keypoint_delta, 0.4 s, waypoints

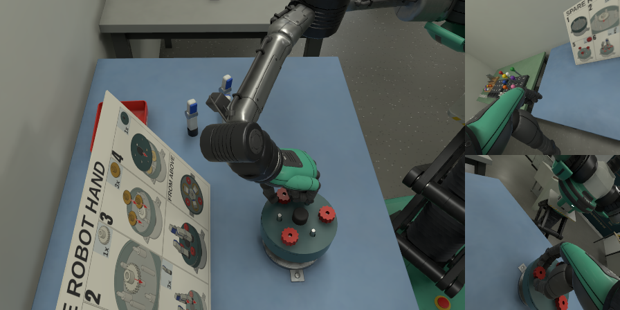R 99 578 379, 1 100 -1, 92 0 38, 23, tips 15 28 124, 24 66 125, 7 65 126, -10 40 66, -21 39 60. L 342 445 75, 0 100 0, 75 0 66, 96, tips 15 12 123, 21 -106 124, 4 -106 125, -12 -107 122, -28 -104 102. Base. Camera 686, 2 78 62, 100 -2 0

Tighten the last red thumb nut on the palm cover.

R500500500515500508482501495t501512497i499494499m499493498r500500498l500500500 L500500500 B500500500
